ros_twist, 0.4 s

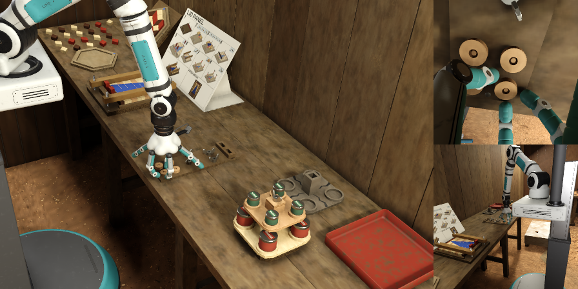R 419 -267 824, 0 0 -100, -64 -77 0, 37, tips 0 -26 146, 112 -36 129, 16 22 147, -16 21 146, -113 -37 129. Base. Camera -96 -1494 1827, 41 72 -56, 88 -47 5

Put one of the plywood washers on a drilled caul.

twist: {linear: {x: 0.000, y: 0.000, z: 0.000}, angular: {x: 0.00, y: 0.00, z: 0.00}}
gripper: {position: 0.023}
thumb: {thumb_x: 0.000, thumb_y: 0.015, thumb_z: 0.003}
index: {index_x: 0.000, index_y: 0.000, index_z: 0.000}
middle: {middle_x: -0.010, middle_y: -0.012, middle_z: 0.000}
ring: {ring_x: 0.010, ring_y: -0.012, ring_z: 0.000}
little: {little_x: 0.000, little_y: 0.000, little_z: 0.000}
cmd_vel: {linear: {x: 0.000, y: 0.000}, angular: {z: 0.000}}
